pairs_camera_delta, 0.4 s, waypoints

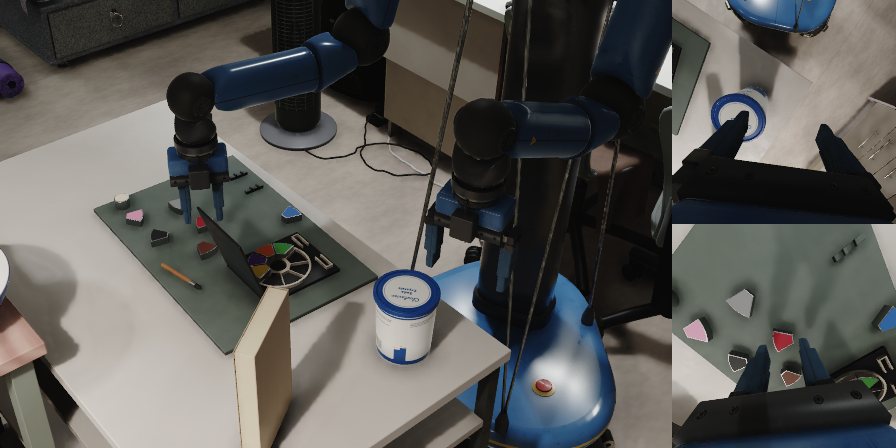R -224 -20 1593, 0 79 61, 99 -10 13, 42. L 182 60 1296, 0 79 61, 87 31 -39, 94. Base. Camera 1004, 1 -79 -61

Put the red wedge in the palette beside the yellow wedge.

R: position x=+1 y=+13 z=+10 | L: position x=+0 y=+0 z=+0 | base forward=+0 left=+0 turn_left=+0.0
